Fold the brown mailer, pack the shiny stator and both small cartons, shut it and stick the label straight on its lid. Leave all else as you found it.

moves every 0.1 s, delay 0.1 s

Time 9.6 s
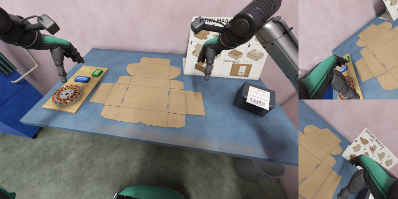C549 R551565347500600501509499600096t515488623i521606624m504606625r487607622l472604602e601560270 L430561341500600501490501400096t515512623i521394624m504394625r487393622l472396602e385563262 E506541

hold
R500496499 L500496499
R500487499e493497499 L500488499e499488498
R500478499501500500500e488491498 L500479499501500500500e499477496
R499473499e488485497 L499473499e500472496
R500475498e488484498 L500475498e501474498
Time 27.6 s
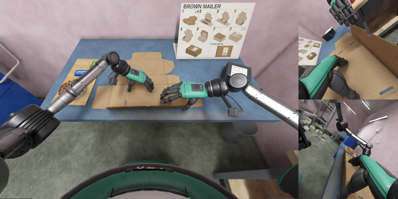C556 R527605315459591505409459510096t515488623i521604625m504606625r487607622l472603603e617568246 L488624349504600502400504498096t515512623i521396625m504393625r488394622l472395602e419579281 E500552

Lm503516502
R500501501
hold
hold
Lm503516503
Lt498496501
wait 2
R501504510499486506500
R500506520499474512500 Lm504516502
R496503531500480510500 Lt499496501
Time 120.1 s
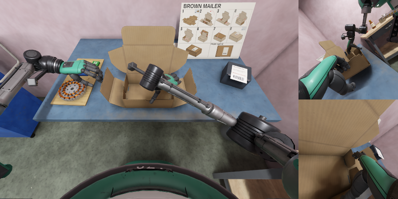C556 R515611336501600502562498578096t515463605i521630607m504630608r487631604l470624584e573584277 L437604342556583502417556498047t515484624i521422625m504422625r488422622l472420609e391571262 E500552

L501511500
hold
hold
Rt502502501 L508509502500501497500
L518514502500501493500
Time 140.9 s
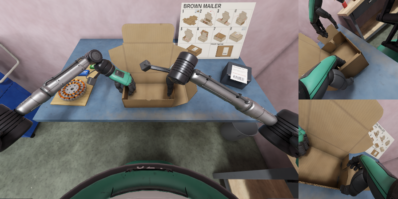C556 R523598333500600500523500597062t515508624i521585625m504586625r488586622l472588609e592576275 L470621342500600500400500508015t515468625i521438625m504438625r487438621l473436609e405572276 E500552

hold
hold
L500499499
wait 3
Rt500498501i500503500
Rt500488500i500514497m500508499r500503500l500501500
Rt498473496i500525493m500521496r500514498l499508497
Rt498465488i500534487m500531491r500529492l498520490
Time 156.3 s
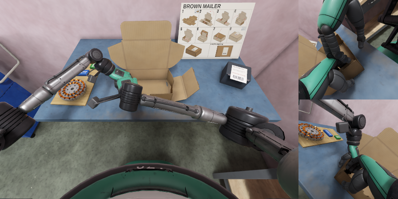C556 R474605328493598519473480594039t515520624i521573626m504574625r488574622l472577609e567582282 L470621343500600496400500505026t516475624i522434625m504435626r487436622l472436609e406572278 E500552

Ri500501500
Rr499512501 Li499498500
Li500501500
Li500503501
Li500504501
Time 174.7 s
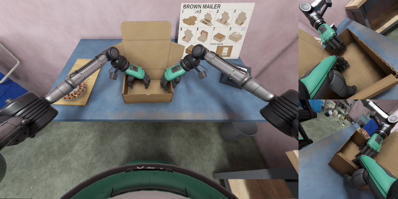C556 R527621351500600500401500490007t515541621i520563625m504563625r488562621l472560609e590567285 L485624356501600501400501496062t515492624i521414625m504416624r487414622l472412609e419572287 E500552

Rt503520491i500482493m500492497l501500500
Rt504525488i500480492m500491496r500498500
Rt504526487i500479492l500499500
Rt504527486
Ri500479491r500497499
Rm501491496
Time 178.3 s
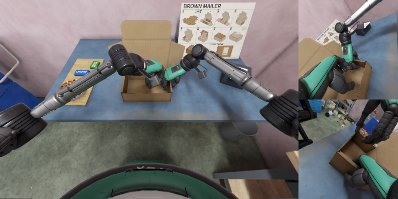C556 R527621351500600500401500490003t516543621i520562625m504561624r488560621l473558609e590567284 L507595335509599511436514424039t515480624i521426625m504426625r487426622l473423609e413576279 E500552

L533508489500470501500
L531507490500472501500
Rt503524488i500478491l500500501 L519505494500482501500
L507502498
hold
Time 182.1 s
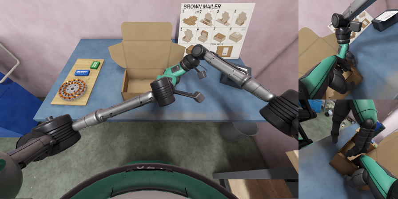C556 R527621351500600500400500490008t515539623i521561625m504561624r488558622l473559610e591567285 L521605331506598518476519405039t515480624i521426626m504426625r487426622l473423609e433587278 E500552

hold
Rt501500500i500498500l500501500
Li500497501
Rt501500500i500498500
Rt499500500i500499500l500499500
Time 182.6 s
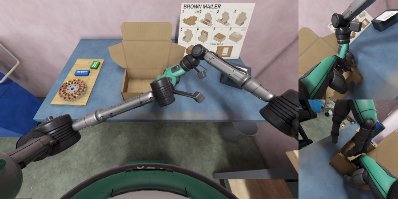C556 R527621351500600500401500490008t516538623i522562626m504561625r488558622l473559609e591567285 L521605331506598518476519405039t515480624i521426626m504426625r487426622l473423609e433587278 E500552

Rt499500500i500500499m500501500r500501500l500499500
Rt499499500i500501499m500502500r500502500l500501500
Rt500498500i500502499m500503500r500503500l500503500
Rt500497500i500502500m500503500r500503500l500504500 Li500496500
Rt500492500i500506500m500506500r500507500l500508500
Rt500489500i500508500m500506500r500509500l500510500
Rt500490501i500506500l500510500
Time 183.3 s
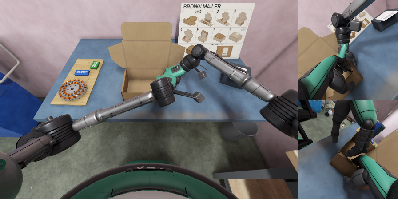C556 R527621351500600500401500490018t515533623i522567625m504566625r487565622l473564609e591567285 L521606331506598517476518405040t515480624i521426624m504426625r487426622l473423609e433587278 E500552

Rt500493501i499502501 Li501497502
hold
Ri500499500
hold
Li500497502
Rr500500499
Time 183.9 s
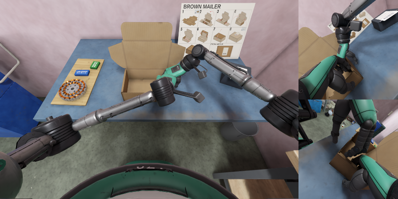C556 R527621351500600500401500490031t515524624i521570625m504569625r487570622l473572609e591567285 L521606331506598518476518405040t515480624i522426625m504426625r487426622l473423609e433587278 E500552

hold
hold
R501501502 Li500497501
R501501501e503496501
Re502496501
hold
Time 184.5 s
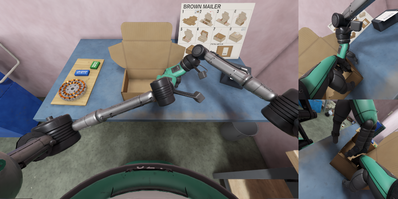C556 R527621351500600500401500490031t515524624i521570625m504569625r487570621l473572609e591566285 L521605331506598518476519405040t515480624i521426626m504426625r487426622l473423609e433587278 E500552

hold
hold
R498483505500506500500 L494498503495504503500t500505500i500491500m500495500r500494500l500495500
R496464507500511500500 L488482506495509503500t500511500i500483500m500489500r500489500l500490500
R499451505500508500500 L480475509497515502500t500515500i499481498m500485500r500486500l501489500e475485510
R505448500500504501500t500497500i500503500m500504500r500503500l500503500 L473478508499520501500i500491499r500489500e462482505
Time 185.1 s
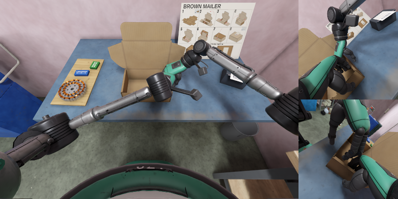C556 R526616351500600501400500496031t515524624i521570625m504569625r487570621l473572609e593564284 L519604331505599515472515405046t515483624i521421626m504423625r487423622l473420609e430585279 E500552

R523457495500505504500t500494500i500505500m500506500r500506500l500505500 L466485509499524500500i500499500m499493500
R541470491500508507500i500506500 L461489511499527500500i500503500m499496500l499497499
R554481490500511508500i500503500 L458492512498528501500m500499500
R558484490501512509500 L456493515498527501500i500501500
R559485490501513510500e536485458 L451495517497527502500m500501500
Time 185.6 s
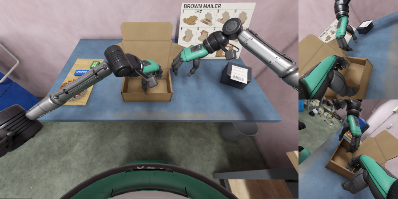C556 R541593349491600502401491512042t514519624i521576625m504575625r487576621l473577609e607557275 L500594336508599510431513429071t515496624i521410625m504409625r487410622l473410609e407574277 E500552

R555486490501512509500e530482461 L447495518497527503500
R534491494500507505500 L445496517497525503500
R511497498 L444498515498523503500
L443499512498519503500
L443500509498516504500
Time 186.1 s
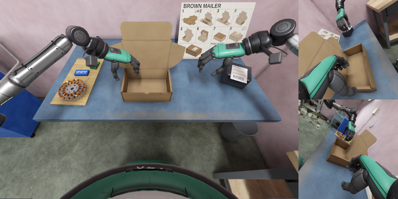C556 R562587345480598506406479527042t514518624i521576625m504575625r487576621l473577609e619551260 L472592345506600503405506468071t515496624i521410625m504410625r487410622l473409609e395563275 E500552

R500501500500500500500 L443503506498511504500
R501500499 L444506505499506503500
L444511504499499502500
L444515504499494502500
L444518504499492501500
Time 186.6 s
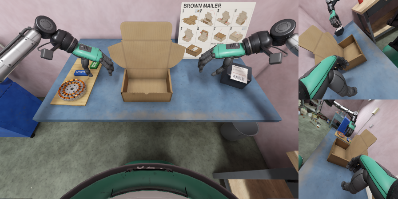C556 R562587345480598506406479527042t514518624i521576625m504575625r487576621l473577609e619551259 L441594348501600501401501484071t515496624i521410625m504410625r487410622l473409609e389559270 E500552

L445518504500491500500
L445518504500490501500
L449517503500491501500
L469510502500495501500e496495496
L489503500500498501500
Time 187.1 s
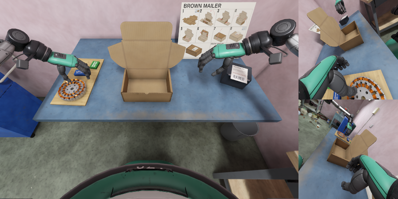C556 R562587345480598506406479527042t514518624i521576625m504575625r487576621l473577609e619551259 L414603350501600500405500469071t515496624i521410625m504410625r487410622l473409609e384557263 E500552

hold
hold
L501500500
hold
R499499499
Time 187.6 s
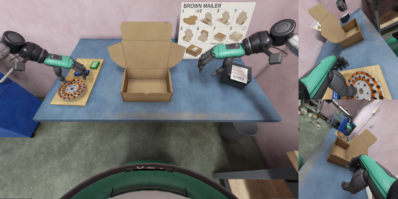C556 R562587345480598506406479527042t514518624i521576625m504575625r487576621l473577609e619551259 L409605351500600500406500466071t515496624i521410625m504410625r487410622l473409609e383556263 E500552

R499499498
hold
hold
L498516502
L496532503
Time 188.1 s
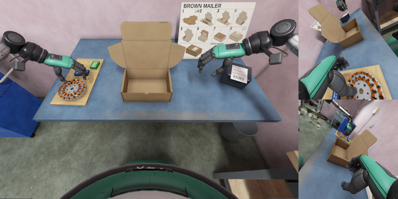C556 R562587345480598506406479527042t514518624i521576625m504575625r487576621l473577609e619551259 L409605351500600500406500466071t515496624i521410625m504410625r487410622l473409609e384556263 E500552

L497532501
L498524500
L500520500
L501519499
L499513499
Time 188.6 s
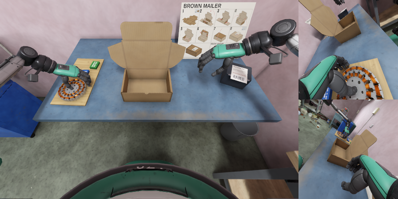C556 R562587345480598506406479527042t514518624i521576625m504575625r487576621l473577609e619551259 L408620352500600500406500466069t515495624i521410625m504410625r487410622l473409609e387561265 E500552

L499504500t501502500
hold
Lt501503500
Lt501501500i500503500m500503501r500502500l500502500
Li500505500m500505500r500504500l500505500
Li500505500l500504500
Li500505500m500505500r500504500l499500499
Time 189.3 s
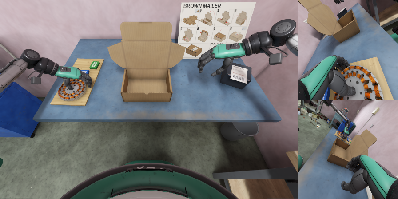C556 R562587345480598506406479527042t514518624i521576625m504575625r487576621l473577609e619551259 L408622352500600500406500466069t515495625i521412625m504411625r487411622l473412609e387562265 E500552

Li500505500m500505500r500504500
Li500505500m500505500r500505500l499497498
Li500505500m500505500r500505500l499492498
Lt500501500i500505500m500505500r500505500
Li500505500m500505500r500505500
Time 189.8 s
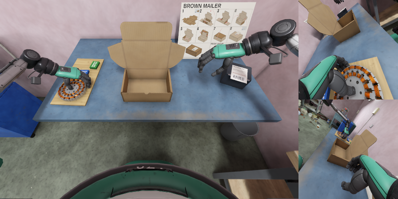C556 R562587345480598506406479527042t514518624i521576625m504575625r487576621l473577609e619551259 L408622352500600500406500466061t515494625i521418625m504419625r488418622l473416611e387562265 E500552

Li500505500m500505500r500505500
Li500505500m500499500r500506500
Li500505500m500499500r500506500
Li500505500r500506500
Lt501493500i500504500m500502500r500500499
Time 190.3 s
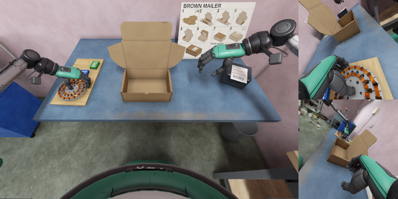C556 R562587345480598506406479527042t514518624i521576625m504575625r487576621l473577609e619551259 L408622352500600500406500466059t515495625i521421626m504421625r488426622l472409609e387562265 E500552

Lt501476498i500511498m500506499l500501500
Lt503462494i500519497m500510498l500502501
L498501499500500499500t503459491i499522495m500511497r500506499
L497496499502500495500t503459491i499524495m500514497l500503501
L496491498503500490500i499525495m500515497l500501500
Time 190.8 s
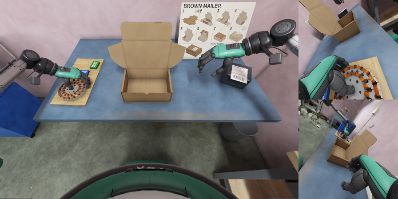C556 R562587345480598506406479527042t514518624i521576625m504575625r487576621l473577609e619551259 L408622352502600501406502466054t515491624i521421625m504422625r487426621l472411609e388563265 E500552

L495485498505500485500i499525494r501507499
L493482497506500483500m501515496
L491482497507499482500l500501500
L490482497507499481500
L490483496507500481500
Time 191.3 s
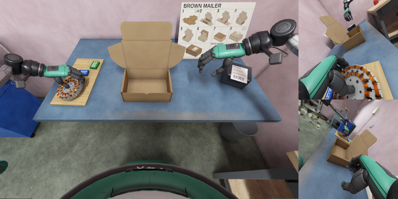C556 R562587345480598506406479527042t514518624i521576625m504575625r487576621l473577609e619551259 L406614351529595511411531468054t515491625i521421626m504422626r487426622l472413609e387564262 E500552

L489483495506500482500
L490482496505499484500
L491480497505499486500
L495478498503500492500
R501499499 L499477499t502457490i499522495m501512497l500501500
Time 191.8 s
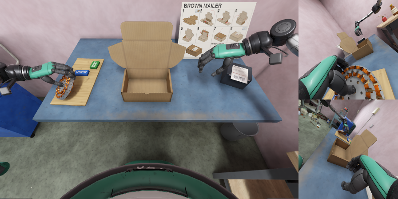C556 R562587344480598506406479527042t514518624i521576625m504575625r487576621l473577609e620551259 L402606349553582520423557472054t515493625i521423625m504424625r487428622l472414610e388566262 E500552

L500479499
Le496494499
hold
hold
L506480499t500456489m500510497l500501500
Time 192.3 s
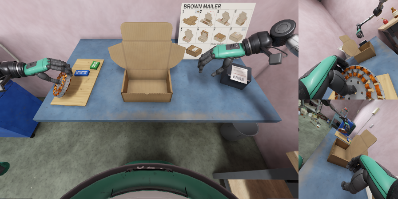C556 R562587345480598506406479527042t514518624i521576625m504575625r487576621l473577609e620551259 L401600349556580520424559473054t516493625i521424625m504425625r487429621l472415610e387565261 E500552

L512462500499501501500
L517456499500502501500e489488493
L520463498500503501500e491489495
L527473498500504501500e495494497
L533481499500505501500e499499500
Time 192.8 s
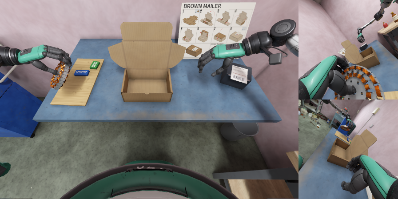C556 R562587345480598506406479527042t514518624i521576625m504575625r487576621l473577609e620551259 L408586349557580518424559475054t515494625i521424625m504425625r487430621l472416610e383561258 E500552

L538488498499506501500e502502502
L541492498500506501500t500456490i500520496l500501500e504504505
L543493498500507501500e506505506
L543493498500507501500e507504509
L542493498500506501500e508504510
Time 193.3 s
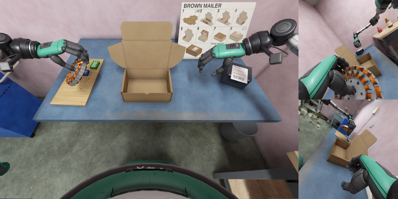C556 R562587344480598506406479527042t514518624i521576625m504575625r487576621l473577609e620551259 L432580348558581511421559485054t515494625i522424625m504425625r487429621l472417610e385563260 E500552

L542493498500506501500e509505511
L542494498500506501500e510505512
L542494499500505501500e511505513
L543494500500504501500e512505513
L542497501e513505513
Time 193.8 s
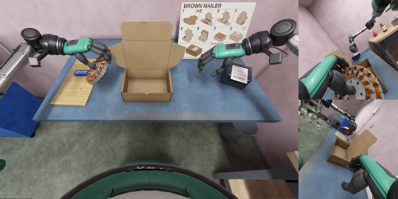C556 R562587344480598506406479527042t514518624i521576625m504575625r487576621l473577609e620551259 L455579348559581504420559493054t514494625i522424625m504425625r487429621l472417610e391566266 E500552

L542497502501502501500e514505512
L542497502e515505513
L542498502500501501500e516505514
L542498502500501501500e517503514
L542498502e518502515
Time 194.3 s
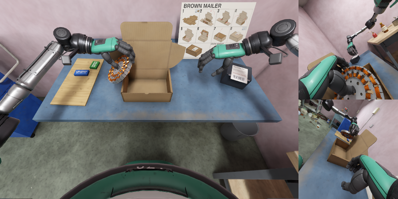C556 R562587344480598506406479527042t514518624i521576625m504575625r487576621l473577609e619551259 L478580349560580502420560496054t514494625i522424625m504425625r487429621l472417610e400570273 E500552

L540500502501501501500e519502514
L536506502e519504512
L530513502e517505509
L520523501500500502500e514508504
L511532501e512509500
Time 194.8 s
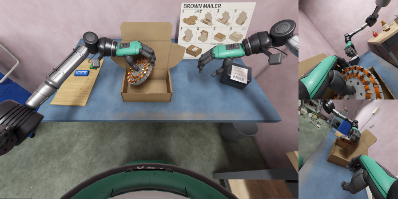C556 R562587345480598506406479527042t514518624i521576625m504575625r487576621l473577609e619551259 L498586351560580502420560497054t514494625i522424625m504425625r487429621l472417610e410573280 E500552

L505537500e510510497
L501536499501500501500e509510496
L499527498t503456489l500501500e506507497
L500515499500500502500e503502500
L503510499500500507500e501496505
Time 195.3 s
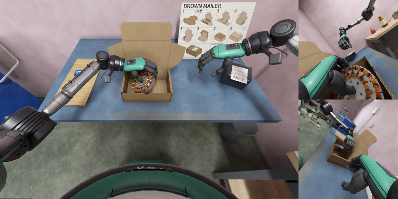C556 R562587345480598506406479527042t514518624i521576625m504575625r487576621l473577609e619551259 L500604351560580502420560497054t514494625i522424625m504425625r487429621l472417610e417579278 E500552

L507510499500500513500e501492509
L510510500500500517500e503488513
L510511500500500519500e505487515
L509511500500500520500e507486516
L508513500500500520500e509486516
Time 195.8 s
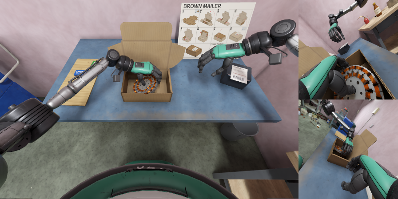C556 R562587345480598506406479527042t514518624i521576625m504575625r487576621l473577609e619551259 L504612352541591501409541497054t515493624i522424626m504424625r487428621l472418610e419576283 E500552

L507512500500500518500t502457490i498522495m501512497l500501500e511487515
L506511499500500517500e513488513
L504511499500500517500e514489512
L504510500500500516500e515490511
L502505500500500510500e509494507
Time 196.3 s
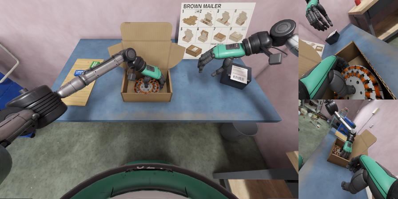C556 R562587345480598506406479527042t514518624i521576625m504575625r487576621l473577609e619551259 L507622352505600500400505497054t515492624i521423626m504423625r487428622l472419610e426569290 E500552

Le502497503
hold
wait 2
L500498499t501468495i499517497m501510498r501504500
Lt500489499i500506499m500503499r500501500
L500498499t500501500i500499500m500499500r500499500l500499500
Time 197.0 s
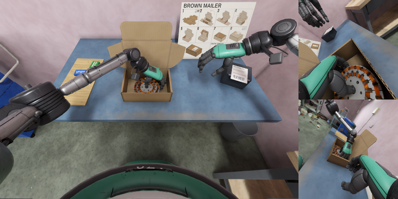C556 R562587344480598506406479527042t514518624i521576625m504575625r487576621l473577609e619551259 L507623351500600500400500497054t515493624i521423626m504423625r487428622l472419610e428568292 E500552

Lt500501500i500499500m500499500l500498500
Lt500501500i500498500m500498500r500498500l500497500
Lt500501500i500498500m500498500r500497500l500497500
Lt500503500i500495500m500495500r500493500l500495500
Lt500505500i500491500m500490500r500486500l501493499
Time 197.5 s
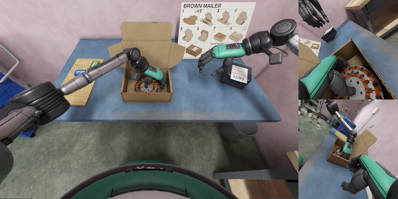C556 R562587345480598506406479527042t514518624i521576625m504575625r487576621l473577609e619551259 L507622352500600500400500497060t515496624i521420626m504421626r487425622l472415610e428568292 E500552

Li500491500r500486500l501494498
Lt501503500l500496498
L499498500t501502500l500499499
L499485500t501501500m500499500
L499472500
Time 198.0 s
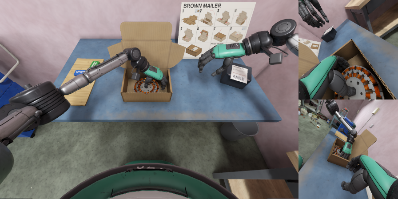C556 R562587345480598506406479527042t514518624i521576625m504575625r487576621l473577609e619551259 L507622352500600500400500497071t515497625i521410626m504411626r487410622l473411609e428568292 E500552

L499478500l499497499
Lt500499500
Lt500498500
hold
L499496500i500501500m500502500r500502500l499499500
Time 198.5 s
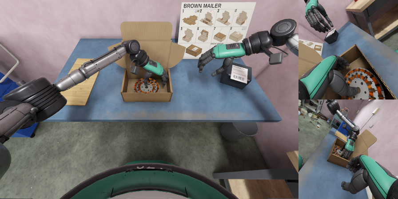C556 R562587345480598506406479527042t514518624i521576625m504575625r487576621l473577609e619551259 L507614352500600500400500497072t515497625i521410626m504411626r487410622l473411609e427565293 E500552

L494476498500499500500t500497500i500500499m500501500
L487457496500498500500t500486500i500506500m500504499
L474457495500496500500t500498500i500502500m500501500e471484497
L461468496500493499500t500490499i500506500m500504499e463487490
L449480496499490499500t500506500i500499500m500499501
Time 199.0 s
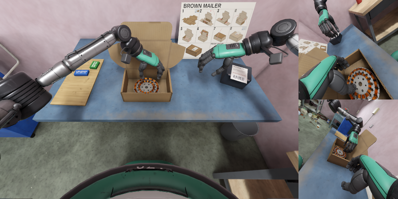C556 R562587345480598506406479527042t514518624i521576625m504575625r487576621l473577609e619551259 L501601350500600500400500494060t515488625i521414626m504413625r487411622l472410609e419561293 E500552

L442488496499489500500m500499500
L439492497499487500500
L438493499499484500500
L438495502499480501500
L439496505500477501500e467486469
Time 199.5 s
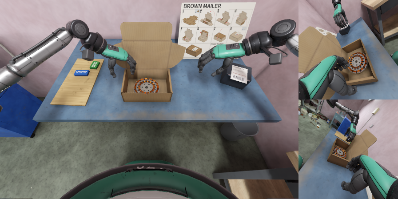C556 R562587345480598506406479527042t514518624i521576625m504575625r487576621l473577609e619551259 L467593349500600500406500467066t515494625i521413626m504413625r487412622l472410609e396557279 E500552

L439498508500475500500e471484470
L439500510499473500500
L441502514500473500500
L444506520500473501500
L449510528500472501500
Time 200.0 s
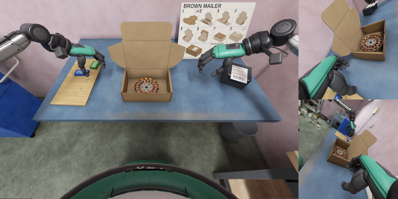C556 R562587345480598506406479527042t514518624i521576625m504575625r487576621l473577609e619551259 L438593354501600500429500430066t515494625i521413626m504413625r487412622l472410609e382550264 E500552

L453515534500471501500
L455517537500472501500
L455517538501472501500
L455517539501472501500
L458515536501473501500
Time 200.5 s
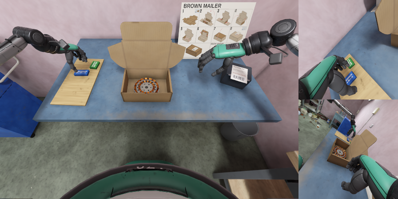C556 R562587345480598506406479527042t514518624i521576625m504575625r487576621l473577609e619551259 L408601374501600500480500402066t515494625i521413626m504413625r487412622l472410609e384552267 E500552

L475509522501483502500
L492503508
hold
hold
L501500500500500500500
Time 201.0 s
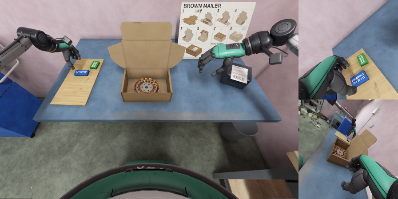C556 R562587345480598506406479527042t514518624i521576625m504575625r487576621l473577609e619551259 L399604382500600500500500400066t515494625i521413626m504413625r487412622l472410609e389554274 E500552

hold
L501508499
L503523497e501504498
L503532496
L501527497
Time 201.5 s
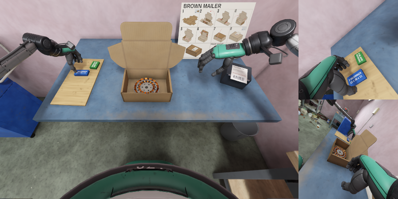C556 R562587345480598506406479527042t514518624i521576625m504575625r487576621l473577609e619551259 L400609381500600500500500400066t515494625i521413626m504413625r487412622l472410609e390555273 E500552

L501522499
L501520500
L500515500
L500507500
hold
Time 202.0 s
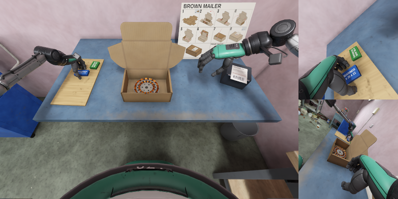C556 R562587345480598506406479527042t514518624i521576625m504575625r487576621l473577609e619551259 L400622381500600500500500400066t515494625i521413626m504413625r487412622l472410609e392559274 E500552

hold
Lt500497500i500504500m500505500r500504500l500504500
hold
Lm500505500r500504500l500504500
Lt500497500i500504500m500505500r500505500l500505500
Li500505500m500505500l500505500
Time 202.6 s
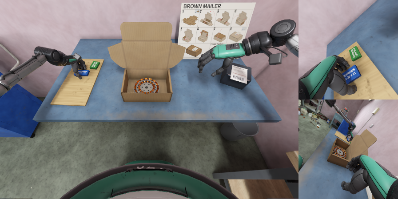C556 R562587345480598506406479527042t514518624i521576625m504575625r487576621l473577609e619551259 L400622381500600500500500400060t515491625i521415626m504417625r487415622l472414609e392559274 E500552

Lt500497500m500505500r500505500l500505500
Lt500497500i500505500m500505500r500505500l500505500
Lt500497500i500505500m500505500r500505500l500505500
Lt500496500m500505500r500506500l500505500
Lt500496500i500505500m500505500r500506500l500505500
